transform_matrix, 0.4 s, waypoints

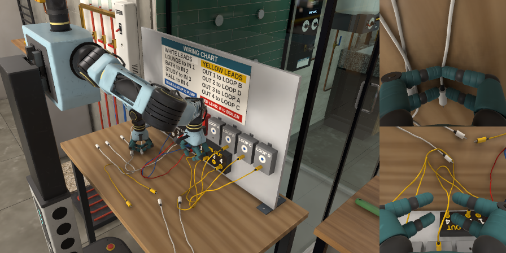R 359 -341 204, 4 1 -100, 0 100 1, 25, tips 19 -20 109, 19 21 109, -19 20 109, -19 -20 109. L 372 103 -5, 1 1 -100, 89 -45 0, 0, tips 19 4 108, 19 -7 108, -19 -11 107, -19 11 107. Base. Camera -268 -1089 884, 55 68 -49, 78 -62 1
right matrix: -0.999 0.001 0.041 0.359 0.001 1.000 0.006 -0.341 -0.041 0.006 -0.999 0.204; gripper: 0.025; thumb: 0.019 -0.020 0.109; index: 0.019 0.021 0.109; middle: -0.019 0.020 0.109; ring: -0.019 -0.020 0.109
left matrix: 0.451 0.892 0.009 0.372 0.892 -0.451 0.013 0.103 0.015 0.002 -1.000 -0.005; gripper: 0.000; thumb: 0.019 0.004 0.108; index: 0.019 -0.007 0.108; middle: -0.019 -0.011 0.107; ring: -0.019 0.011 0.107
base: 0.000 0.000 0.000

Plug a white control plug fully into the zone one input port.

right matrix: -0.999 0.001 0.041 0.359 0.001 1.000 0.005 -0.341 -0.041 0.005 -0.999 0.204
left matrix: 0.359 0.933 -0.018 0.366 0.932 -0.359 -0.037 0.110 -0.042 -0.004 -0.999 0.146; thumb: 0.019 -0.007 0.097; index: 0.019 0.011 0.091; middle: -0.019 0.006 0.092; ring: -0.019 -0.006 0.092
